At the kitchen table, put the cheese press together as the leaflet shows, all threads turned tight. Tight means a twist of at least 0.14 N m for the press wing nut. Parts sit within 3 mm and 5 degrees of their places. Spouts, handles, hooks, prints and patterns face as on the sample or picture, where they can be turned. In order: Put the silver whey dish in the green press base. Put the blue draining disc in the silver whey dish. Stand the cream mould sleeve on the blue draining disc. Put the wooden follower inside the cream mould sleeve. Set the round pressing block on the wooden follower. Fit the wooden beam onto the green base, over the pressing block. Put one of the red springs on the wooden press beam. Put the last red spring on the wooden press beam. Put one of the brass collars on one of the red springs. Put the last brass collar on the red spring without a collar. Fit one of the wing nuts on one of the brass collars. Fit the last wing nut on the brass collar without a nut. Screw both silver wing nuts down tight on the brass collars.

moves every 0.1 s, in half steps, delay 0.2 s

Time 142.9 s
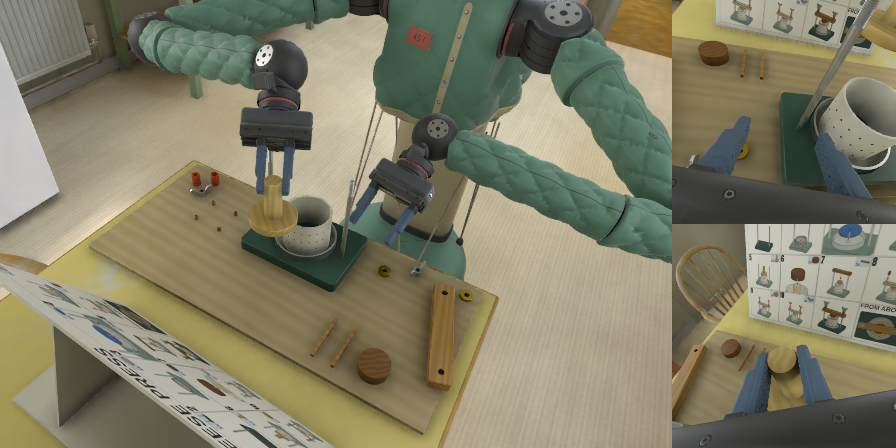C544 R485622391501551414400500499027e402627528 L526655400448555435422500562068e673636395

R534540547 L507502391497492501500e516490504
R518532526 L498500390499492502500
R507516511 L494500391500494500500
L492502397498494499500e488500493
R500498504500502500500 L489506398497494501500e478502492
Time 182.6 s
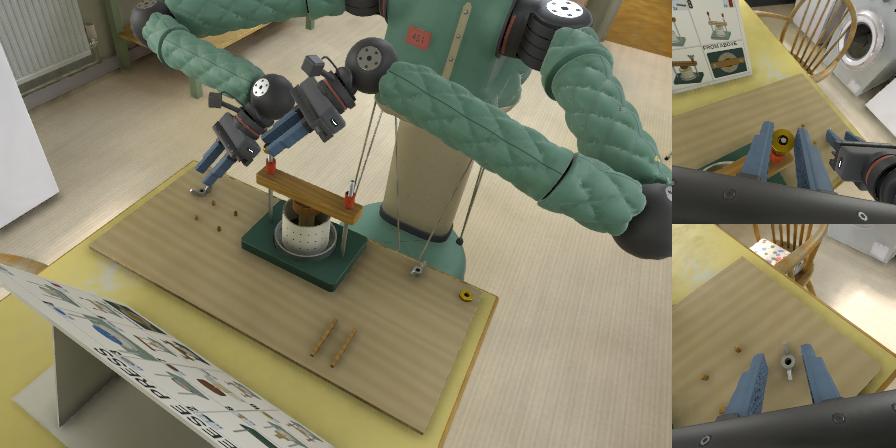C544 R442662443437569465451500587036e395631557 L478623418425560471465500593023e631617384

R504496501 L504508500
hold
hold
hold
L504496500500498500513
hold
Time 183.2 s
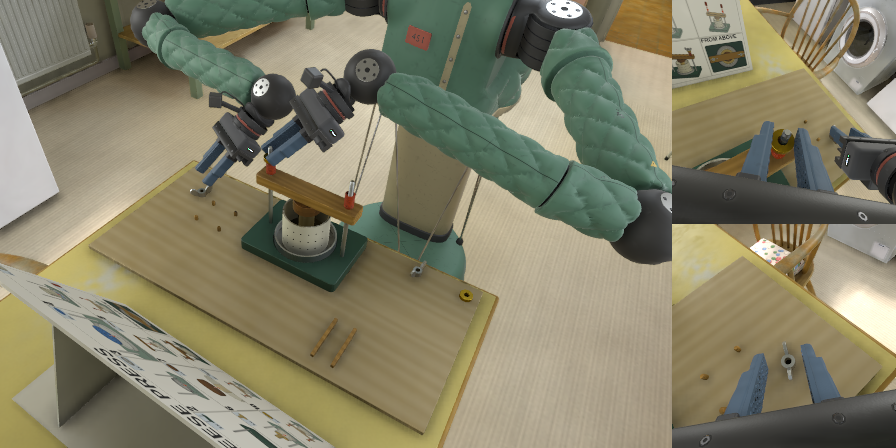C544 R442662443437569465451500587036e395631557 L478627418425560471465500593023e632620385

hold
hold
L509490505
L519476507e509484499
L542472507
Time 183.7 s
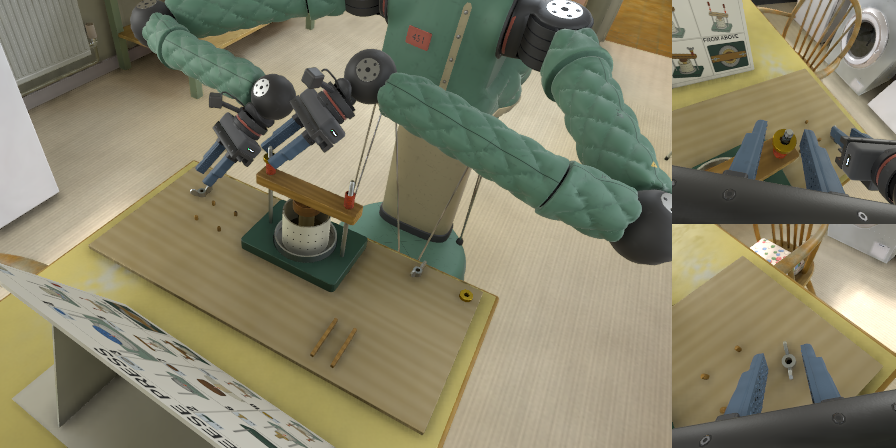C544 R442662443437569465451500587036e395631557 L478627418425560471464500593036e632620385

L570482501500496500500
L593502490501494498503
L603520483501492498500e602512513
L607532476500492500500e616514520
L606538474500492500500e621514526
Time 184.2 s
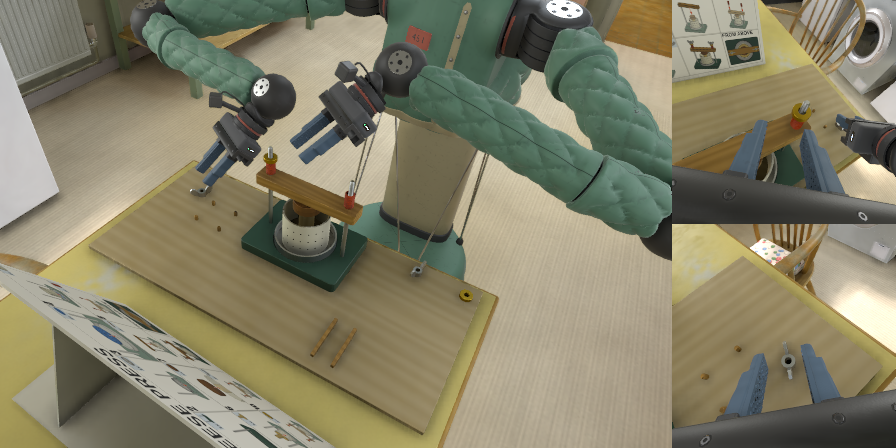C544 R442662443437569465451500587036e395631557 L494624418426560469461500592037e643618385

L603540470500492500500
L600540467501494498500
L599542464501494498500
L596540461500494500500e616502550
L595540459500494500500e616496554
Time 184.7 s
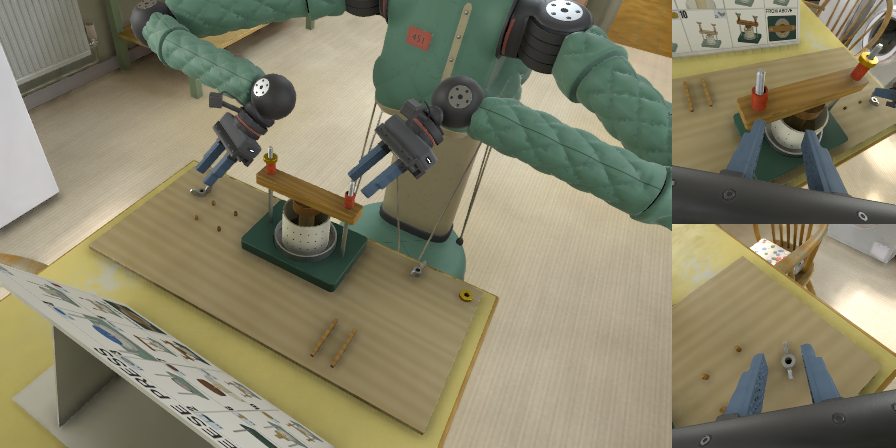C544 R442662443437569465451500587036e395631557 L520635410429561464455500589039e675621392

L598540456501494498500e612490559
L595538459501494498500e605492561
L593536458e599484565
L593536456500498500500e594480569
L596536455e592476573
